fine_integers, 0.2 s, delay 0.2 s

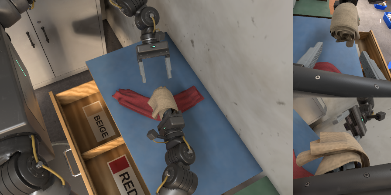R 524 -123 1050, 20 98 0, 25 -5 97, 6. L 542 -36 1059, -18 -83 -53, -98 21 0, 82. Base. Camera 242 -523 1926, 23 43 -87, 91 -42 4
52425,-12336,104968,-5006,-21337,-21917,598,54238,-3588,105949,14050,-17350,7797,8241,0,0,0

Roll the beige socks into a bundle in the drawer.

52419,-12327,104976,-5016,-21326,-21915,435,53877,-5282,105506,14050,-17351,7797,8241,-12,1,2
